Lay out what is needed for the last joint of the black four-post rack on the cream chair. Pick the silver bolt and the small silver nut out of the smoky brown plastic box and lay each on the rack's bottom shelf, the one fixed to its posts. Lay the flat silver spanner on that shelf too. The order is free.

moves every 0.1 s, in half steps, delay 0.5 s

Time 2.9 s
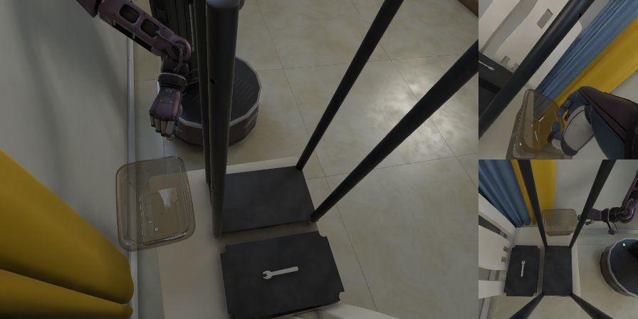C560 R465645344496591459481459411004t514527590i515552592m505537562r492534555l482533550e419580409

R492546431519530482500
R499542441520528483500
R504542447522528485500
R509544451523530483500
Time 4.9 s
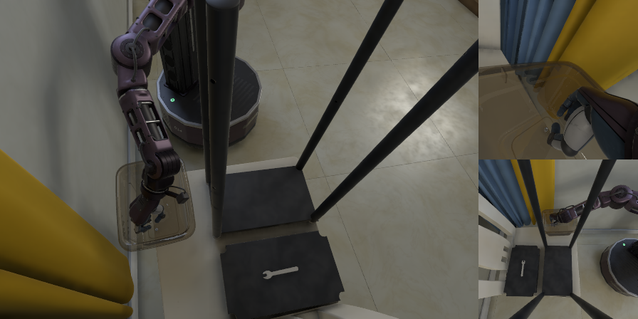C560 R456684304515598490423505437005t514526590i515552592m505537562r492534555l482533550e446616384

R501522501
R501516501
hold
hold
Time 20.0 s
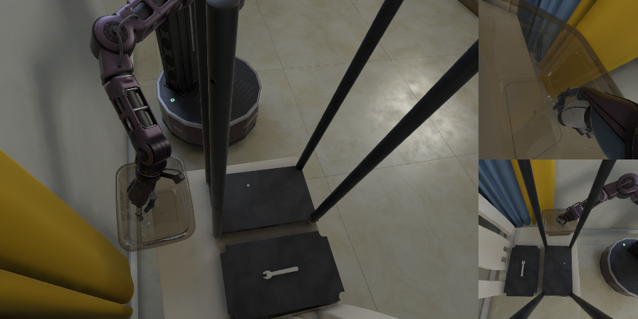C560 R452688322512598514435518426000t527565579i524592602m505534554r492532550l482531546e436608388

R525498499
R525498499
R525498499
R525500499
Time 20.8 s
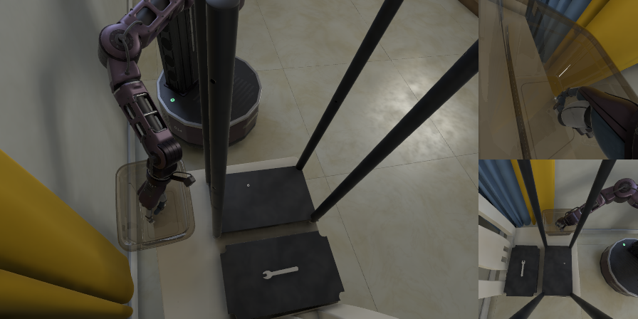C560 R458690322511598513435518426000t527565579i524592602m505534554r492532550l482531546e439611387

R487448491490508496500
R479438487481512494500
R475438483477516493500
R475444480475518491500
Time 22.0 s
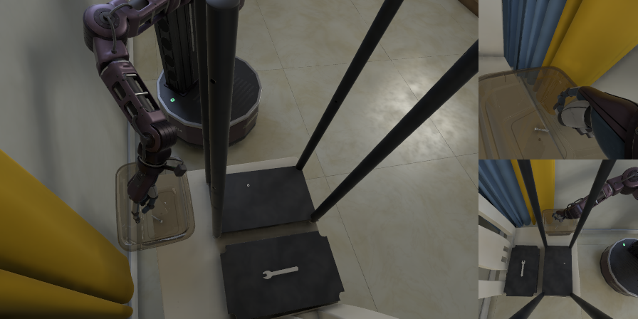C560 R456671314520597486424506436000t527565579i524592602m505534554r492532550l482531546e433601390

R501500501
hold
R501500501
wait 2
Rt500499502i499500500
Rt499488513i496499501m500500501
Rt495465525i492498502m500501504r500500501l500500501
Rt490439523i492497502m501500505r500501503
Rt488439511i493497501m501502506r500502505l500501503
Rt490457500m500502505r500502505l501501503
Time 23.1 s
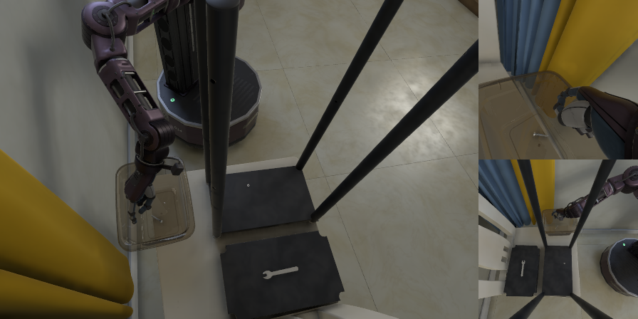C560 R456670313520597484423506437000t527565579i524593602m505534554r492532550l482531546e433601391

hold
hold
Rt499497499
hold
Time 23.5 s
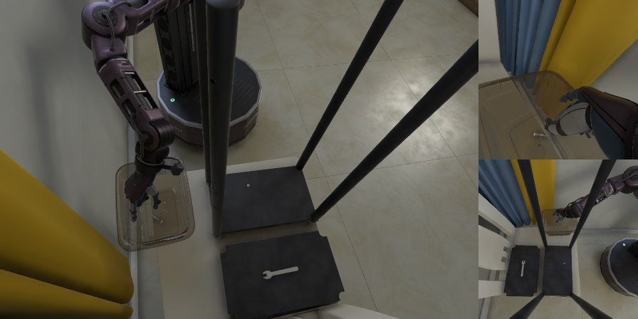C560 R456670313520597484423506437039t519510607i515590604m505535559r492533553l482532547e433601391

Rt499506501i499492500
Rt500510498i500484493
Rt500512494i500483488
Rt500512488i500488488
Rt500511489i501490494
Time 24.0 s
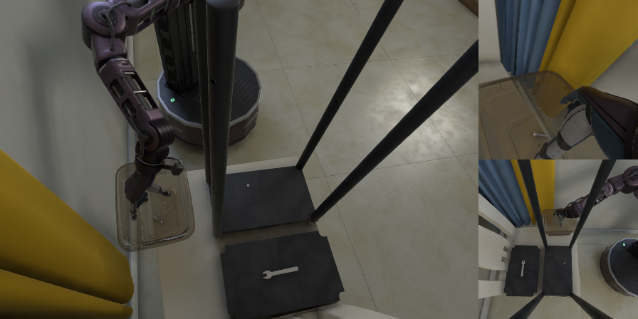C560 R456670313520597484423506437060t513490603i513589604m505536562r492534556l482532550e433601391

Rt500512492i501490498
Rt501511497i502488500
Rt501509499i501489500
Rt501510500i500495500
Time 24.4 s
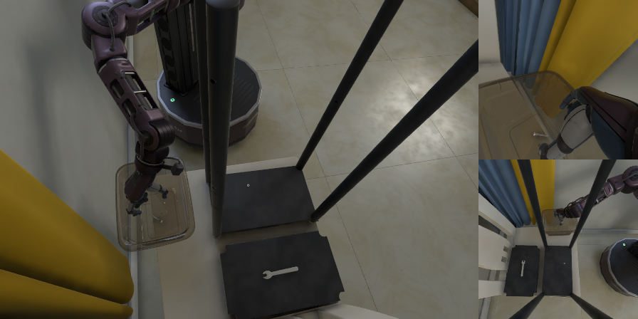C560 R456670313520597484423506437038t513502600i513570595m505536562r492534556l482532550e433601391

Ri500497500
Rt500506500
Rt500498499i501495499r499500499
Rt500495500i500499500r499500500
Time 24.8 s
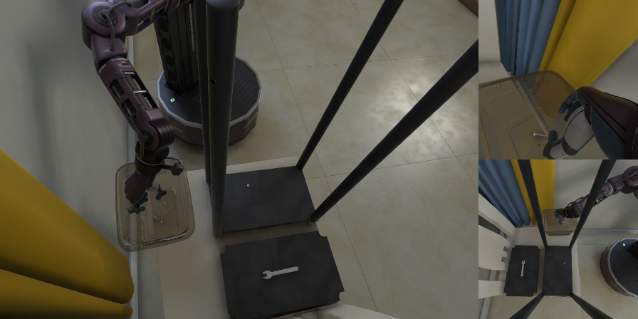C560 R456670313520597484423506437018t513516591i514557592m505536562r492534556l482532550e433601391

Rt500500499i500498499
Rt501511496i501491495m500500498r500500498l500501499
Rt501504500i500501500m500500501r501500500l500500501
Rt500498501r500500501l500500501
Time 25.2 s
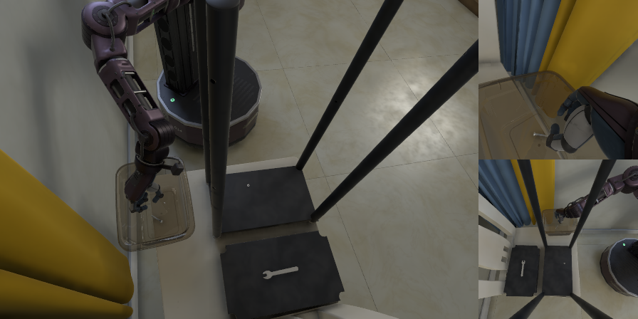C560 R456670313520597484423506437007t514525591i515552592m505536562r492534555l482532550e433601391

Rt500497502r500500501
hold
Rt500501500
hold
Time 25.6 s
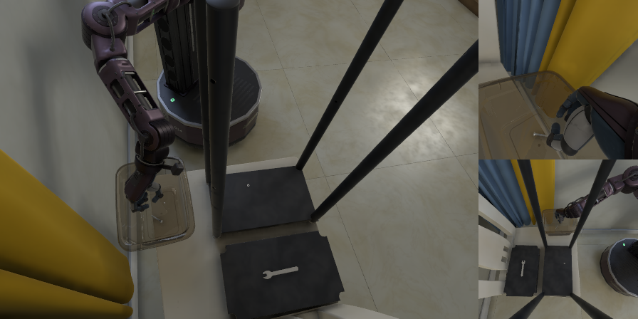C560 R456670313520597484423506437000t515529589i516547589m505536561r492534554l482533549e433601391

hold
R501514499
R504532496500496500500
R505550494500494500500
R505556494499494501500
R505558497499494501500
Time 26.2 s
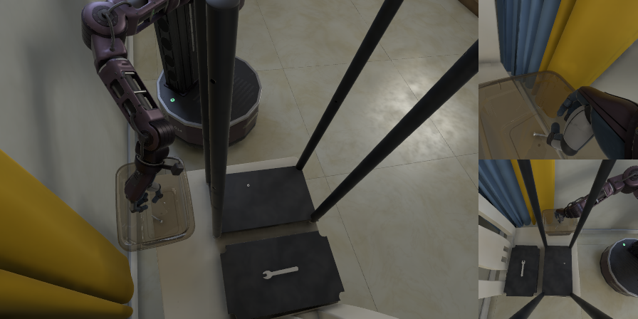C560 R456670313520597484423506437005t515526590i515552591m505536563r492534556l482533550e433601391

R505556497500494500500
R503552497499494499500
R503546497
R501538499500498500500
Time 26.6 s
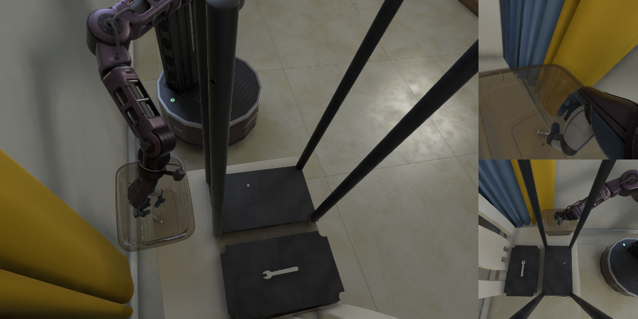C560 R456679312521597484425506434005t515526590i515552591m505536563r492534556l482533550e436606389

R501532499500498500500
R503526500
R501518501
R500510500
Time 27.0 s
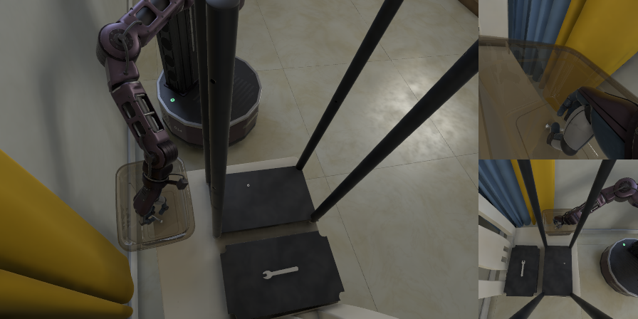C560 R457689311522596485427506432005t515526590i515552591m505536563r492534556l482533550e438610387

hold
hold
Rt500504500i500496501
hold
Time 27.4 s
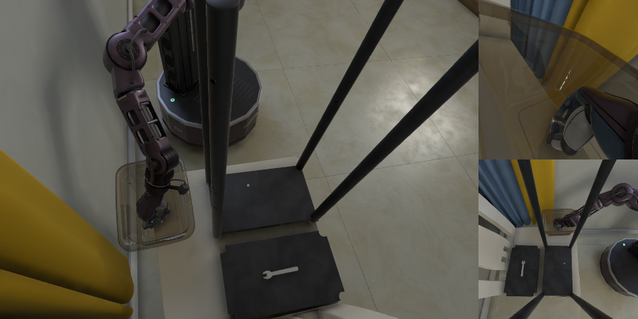C560 R457696311522596485428506431005t515526590i515552591m505536563r492534556l482533550e441616386

Rt500504500i500496501
Rt500503500i500496501
Rt500503500i501496501
Rt500503500i501496500
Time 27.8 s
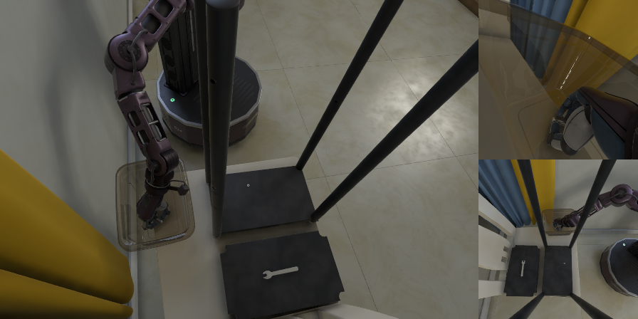C560 R457696311522596485428505431004t515527590i515551591m505536563r492534556l482533550e441616386

Rt500504500i500496500
Rt500501499i500499499m500500499
Rt500503498i500497498m500500497r500500497l500500498
Rl501500498
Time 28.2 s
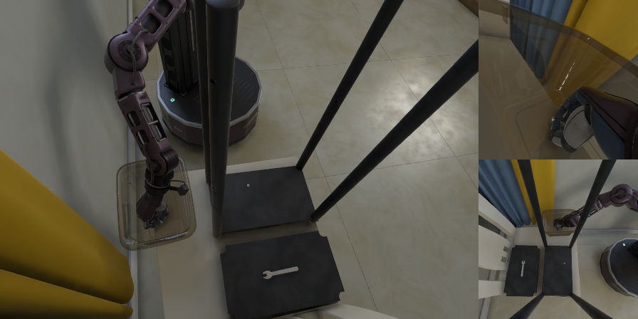C560 R457696310522596485428505431000t515532591i516546592m505536563r492534556l482533550e441616386

R503500503t501504498i501496498m500500497l501500498
R502492504m500500497r500500498l501500498
R503484503
R501480501t500502499i500497499m500500497r500500498l500500498
R500478500i500498499r500501498
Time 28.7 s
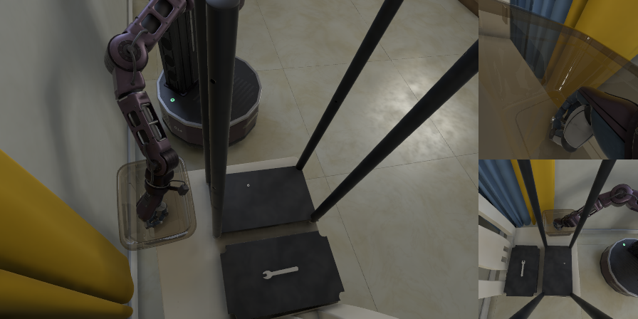C560 R457696310522596485428505431000t514533590i516545591m505536561r492534554l482533549e441616386

R499478501m500501499l500501499
R501480501
Rm500500501
hold
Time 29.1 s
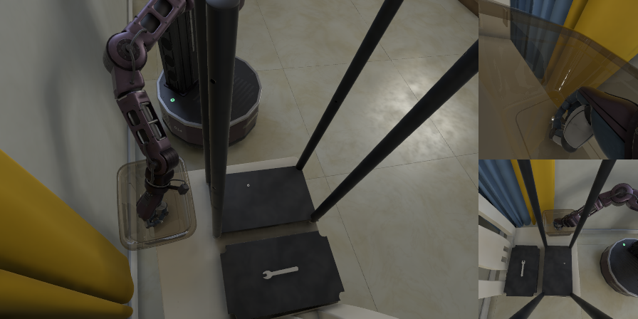C560 R457695311522596485428506431000t515533590i516544591m505536558r492534552l483533547e441615387

hold
R499474504499498501500
R498448509496496504500
R494424522489490509500
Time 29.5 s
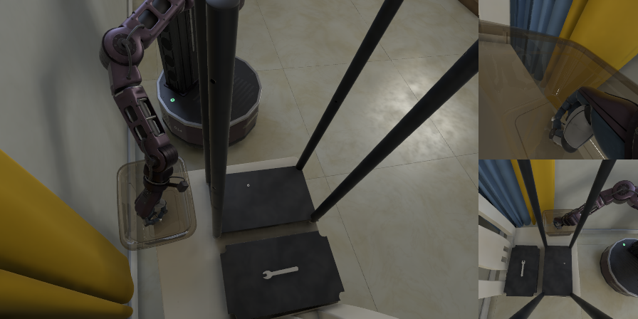C560 R457690311522596485428506431000t515533590i516544592m505537556r492535550l482533546e439612387

R495414533484484515500
R494418543478480518500
R494428548477478520500e462436536
R494442551478478518500i500497498r500500501
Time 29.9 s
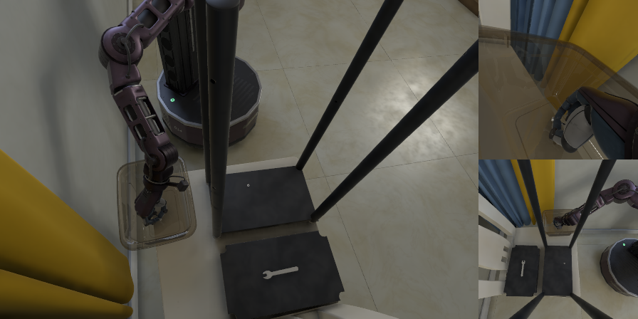C560 R457687311521596485429505430000t515533590i516544592m505536557r492535550l482534546e437609388

R500448554477476517500
R507456558478476518500t501503499i501496498m500501499r500500499
R515460564480474520500l500501499
R530470575483474519500m500501498
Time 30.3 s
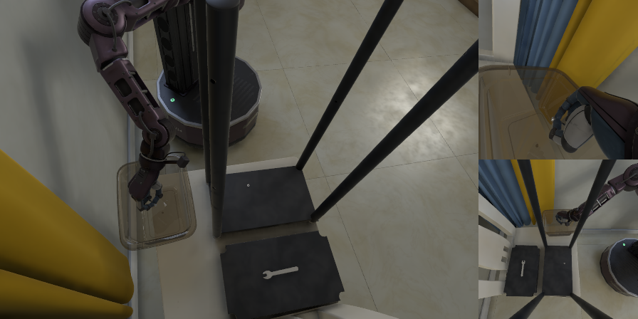C560 R456672316514596476436490424000t515533590i516544592m505536557r492535550l482534546e431597392

R546484584487472518500r500501499l500501499
R561500582494472513500t500504498
R572514578499472510500
R581524572503470503500
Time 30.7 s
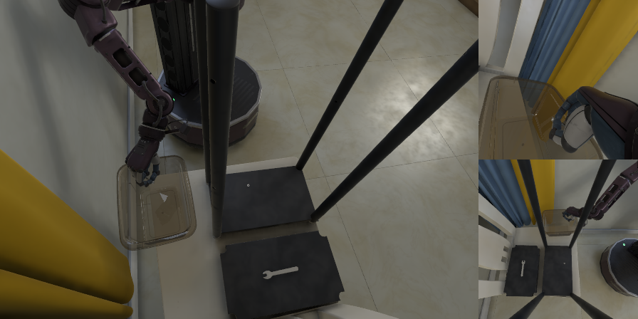C560 R456660329506592460454467417000t515533590i516544592m505537556r492535550l482534546e424584401

R586530566505468497500
R589532553505468494500
R593532540507470493500t500503499
R600532523507474493500i500497498
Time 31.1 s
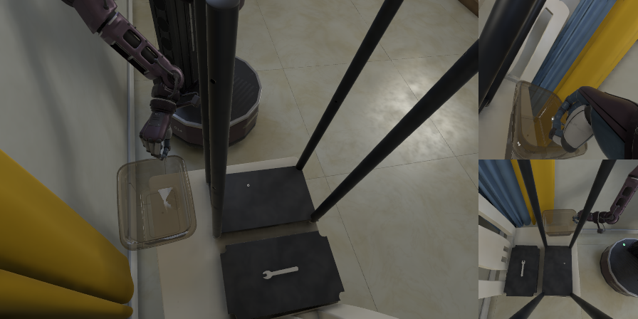C560 R466657345505589454475456413000t515533590i516544592m505538555r492536549l482535544e424583402

R602528503505480494500t500502499m500499501
R602526481507488495500t501503499r500499501l500499501
R599524465507494495500
R596522452508500497500t501504498i501496497r499500500
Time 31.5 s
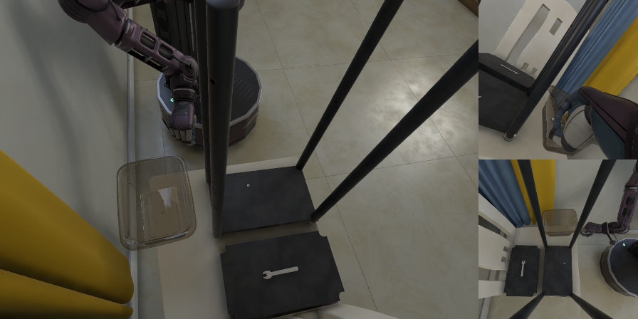C560 R484663358516590459494459409000t515533590i516544592m505538555r492536549l482535544e427592396

R592522445513504498500m500501499l500500499
R586524443515504498500r500501499
R579528445518504498500i501496498
R567534452518506498500r500500499
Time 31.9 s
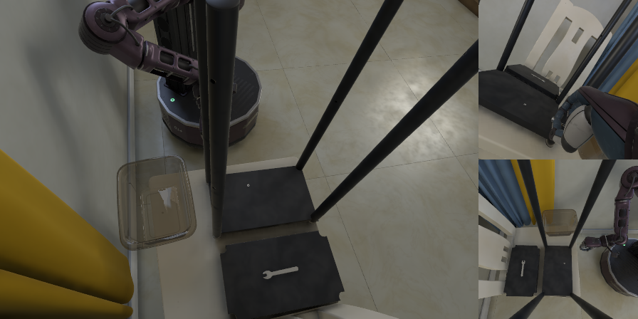C560 R502669358524591465504463407000t515533590i516544592m505537555r492535549l482535545e433603390

R553540462515504498500
R534544474511504499500
R520542483507502498500
R509534492
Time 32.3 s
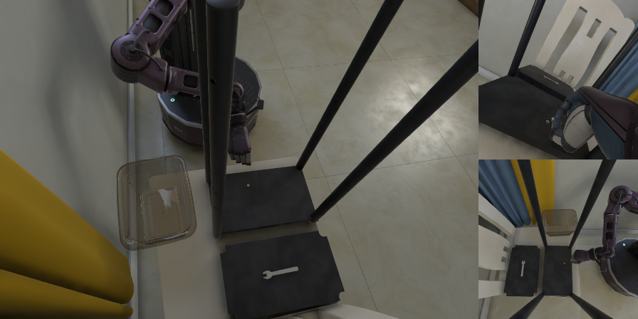C560 R524675346525593474502473404000t515533590i516544591m505538554r492536549l482534544e449621384

R504526496501500499500t500503499
R500514500t500502499i500497498m500499501r500500501
Rl501500501
Rm500500502r500500502
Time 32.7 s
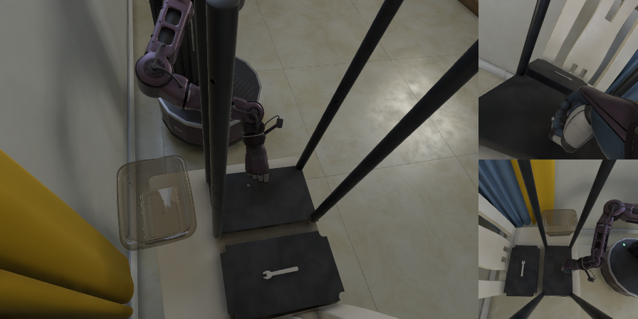C560 R534684339525595484499484401000t515533590i517544592m505538554r491535548l482534544e459628383

R500500500l500500501
hold
Rt500501499i500499499
Rt500501500i500500501m500500499r500500499
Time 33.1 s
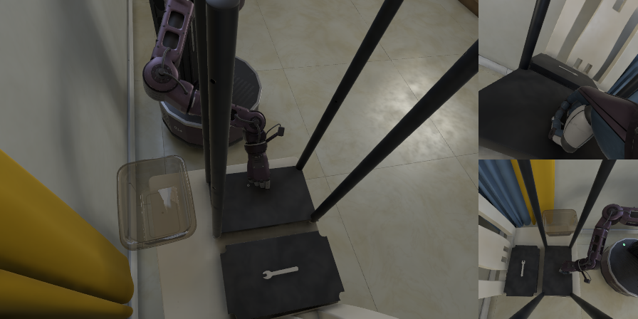C560 R535688338526595485499485401000t515532590i516544592m505537555r491535549l482534544e460630383

Rt500498500i500502500
Rt500495500i500504500
Rt500492501i499509499m500500501r500500501l501500501
Rt500491501i499507500m500499504l501499502
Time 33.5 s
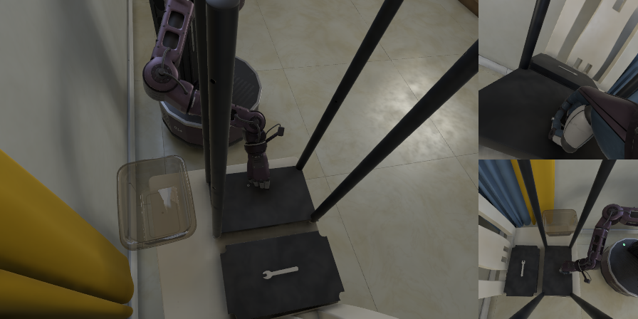C560 R535688338526595485499485401000t515532590i516544591m505537556r491535550l482534545e460630383

Rt499492501m500500505r500500502l501499502
Rm500500505l500499502
R500494503m500500503r500500502
R500484503l500500501
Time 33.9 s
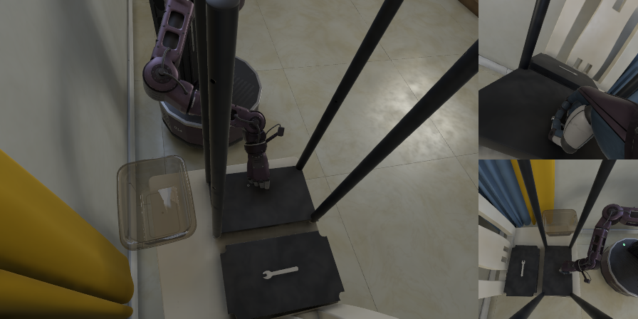C560 R535688338526595485499485401000t515531590i516546591m505537555r492535550l482534545e460630383

R500468500494502500500t500499501r500500502l500500502
R500452500486502501500t500503500
R500442500480500501500t500504500
R501440501480500501500r500499501
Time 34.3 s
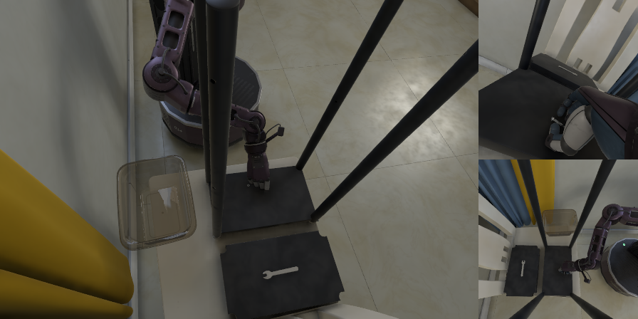C560 R535688338526595485499485401008t515524590i515553591m505537561r492535552l482533548e460630383

R501454501486500501500t500502500
R499476501
Rr500499501
R501498501
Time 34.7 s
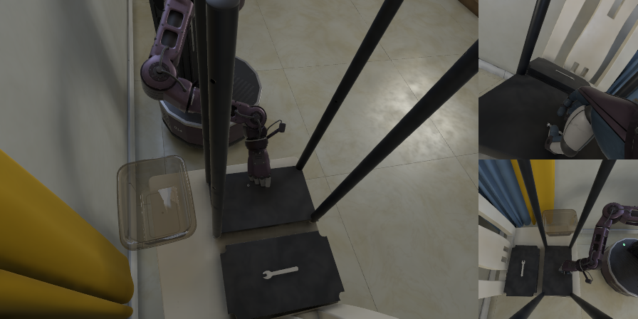C560 R534682338526595481498481402010t514522591i515553591m505537562r492535554l482533549e459628383

hold
hold
hold
Rt503501500i499503502m500500501
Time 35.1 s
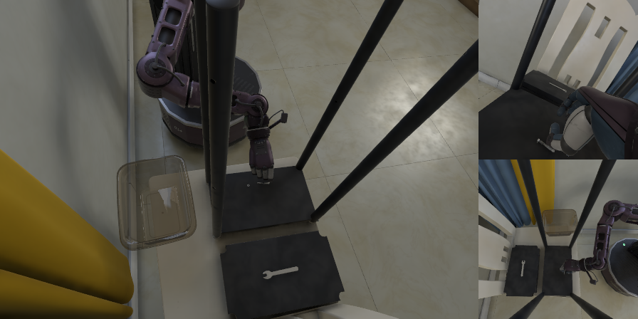C560 R534673338525593472498471404006t515526591i515553591m505537562r492534555l482533550e457626382

Rt520511501i499514507m499500512r500500504l500500501
Rt535526495i501543505m498524539r499506527l500499511
Rt536539484i503556493m498568537r495540544l494518534
Rt518545474i508548483m499585511r494577528l486555531
Rt499538474i507525484m500563487r495576500l482566510
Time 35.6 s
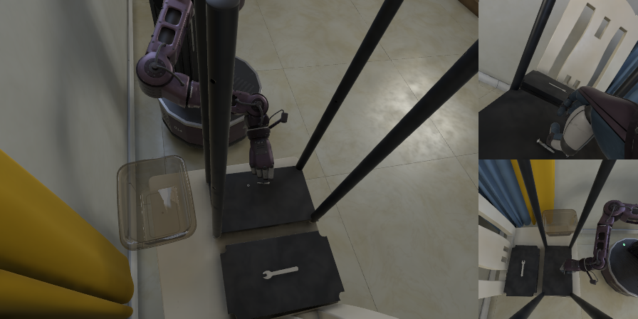C560 R535673338525593472498471404006t515526591i515554592m505536562r492534556l482533550e458626382

Rt489523484i505509491l489550487
Rt494509494i501500500m500506495l497520486
Rt497496504i495482516m500482511r500496503l500505495
Rt495482510i492454525m500442513r502462515l502484510
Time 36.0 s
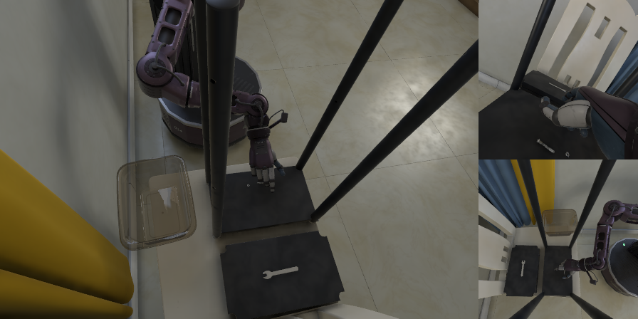C560 R535673338525593472498471404028t558564578i517611590m503598605r488572602l477552585e458626382

Rt485470510i493431519m501420484r505427498l509449509
Rt476462501i497445507m502438461r506429466l514436484
Rt476468495i501468498m501473462r503459459l512454468
Rt485481495i501490498l508484470
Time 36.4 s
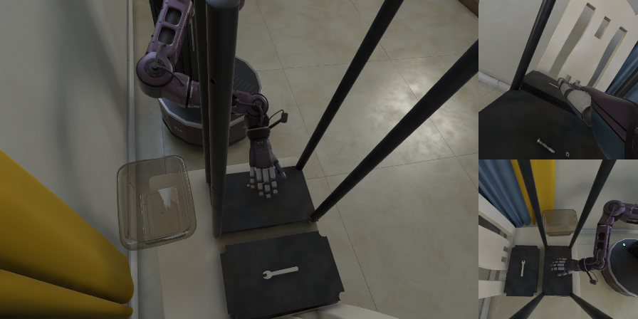C560 R535673338525593472498471404020t549585564i520615588m503619594r485615588l466601574e458626382

Rt493492498m500499494r500499492l503498486
Rt497497498i500496499r500500495
R501498501499500499500t498498499r500501496l500500498
R511494499496496499500
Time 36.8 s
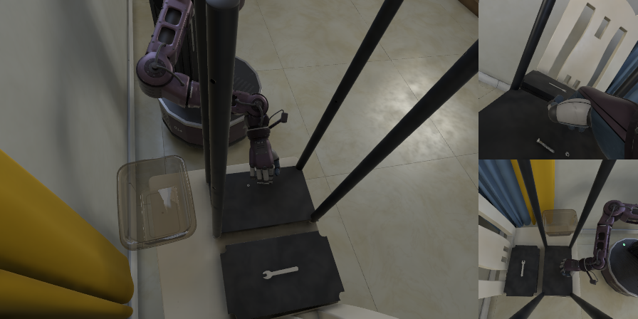C560 R535673338525593472498471404000t526546571i514547606m505538568r491534567l479535565e458626382

R525488496491492498500
R539480492486488495500e514526505
R547474486480484493500e515544510
R544472483476486494500e515556516
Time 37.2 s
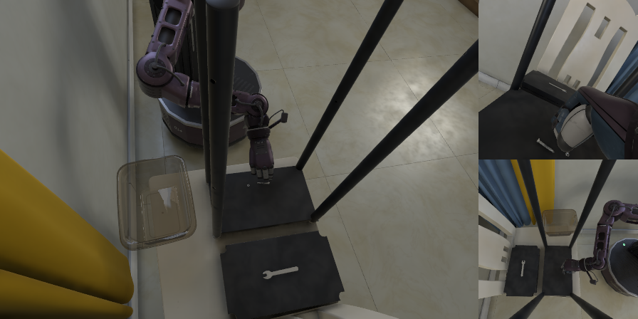C560 R535673338525592471498471404000t518538568i514542605m505537562r491533557l481533551e457626382

R533472475473490494500e515560522
R511478470473496497500e509564529
R489488464475500501500e502564534
R470498462476506506500e498560536
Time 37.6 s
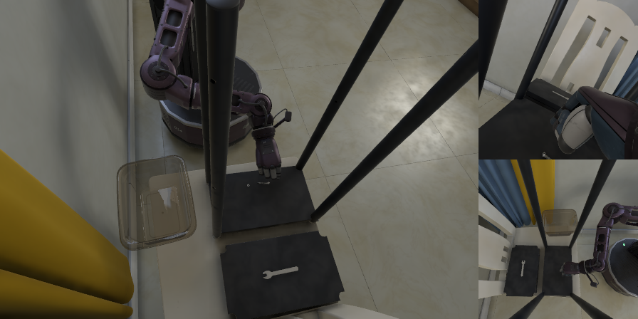C560 R542670336531589465505462408000t518537568i514541605m505537562r491534556l481533550e460631383

R460504464481510507500e495552533
R457508470485510508500e495542530
R466508481489508506500e494528522
R481504491e496514513
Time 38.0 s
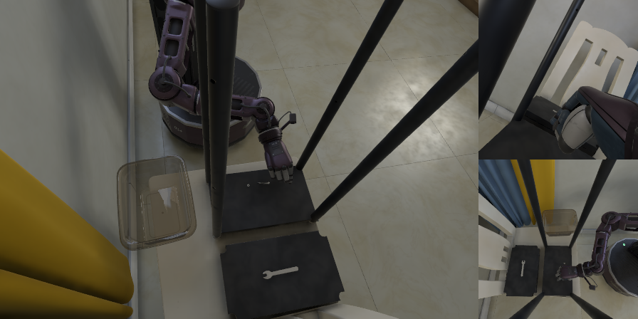C560 R545665329533581452508446416000t518537568i514541605m505537562r491534556l481533550e463643389

Re499506504
hold
hold
hold
